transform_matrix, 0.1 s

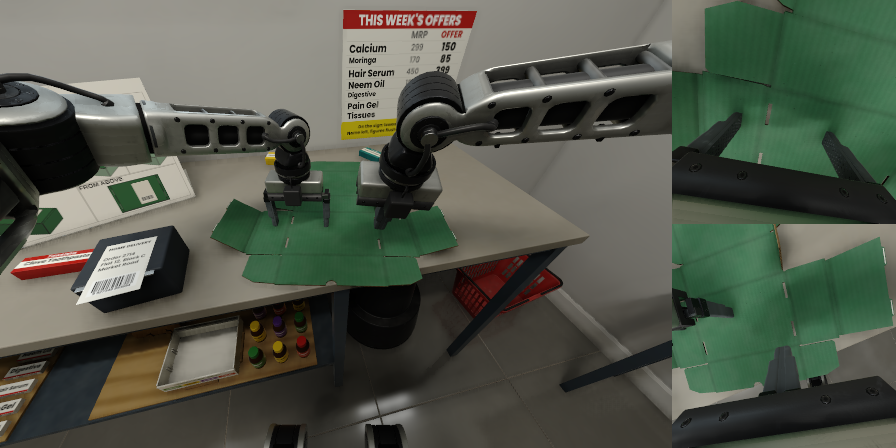R 429 -80 93, 28 7 -96, -2 -100 -8, 0. L 522 85 15, 1 0 -100, -2 -100 0, 110. Base. Head 0 42. Camera 122 0 364, 74 0 -67, 0 -100 0
right matrix: 0.961 -0.020 0.276 0.429 -0.041 -0.997 0.070 -0.080 0.273 -0.079 -0.959 0.093; gripper: 0.000
left matrix: 1.000 -0.023 0.008 0.522 -0.023 -1.000 -0.001 0.085 0.008 0.001 -1.000 0.015; gripper: 0.110
base: 0.000 0.000 0.000
head: 0.002 0.735

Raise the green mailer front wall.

right matrix: 0.951 -0.017 0.309 0.383 -0.030 -0.999 0.037 -0.076 0.308 -0.044 -0.950 0.079
left matrix: 1.000 -0.027 0.002 0.522 -0.027 -1.000 -0.003 0.085 0.002 0.003 -1.000 0.004
